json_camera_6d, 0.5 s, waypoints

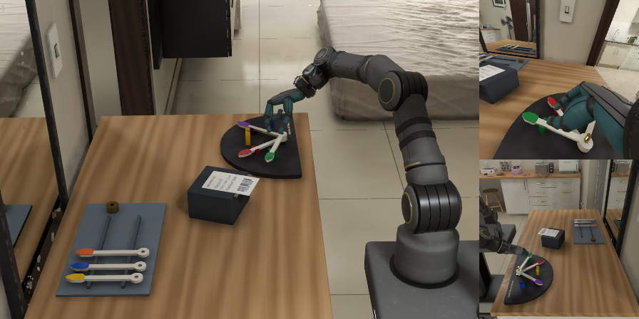R 91 -78 1957, -17 98 -8, -94 -14 31, 8, tips 13 26 105, 13 55 105, 6 38 52. Base. Camera 1852, -3 -86 -50
{"arm": {"position": [0.091, -0.078, 1.957], "rotation": [-0.289, -0.131, -0.948, -0.941, -0.140, 0.307], "gripper": 0.008, "thumb": [0.013, 0.026, 0.105], "index": [0.013, 0.055, 0.105], "middle": [0.006, 0.038, 0.052]}, "base": [0.000, 0.000, 0.000]}

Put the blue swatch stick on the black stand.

{"arm": {"position": [0.014, -0.070, 1.848], "rotation": [0.124, 0.073, -0.990, -0.948, -0.287, -0.140], "gripper": 0.010, "thumb": [0.013, 0.023, 0.105], "index": [0.013, 0.056, 0.105], "middle": [0.005, 0.037, 0.061]}, "base": [0.000, 0.000, 0.001]}
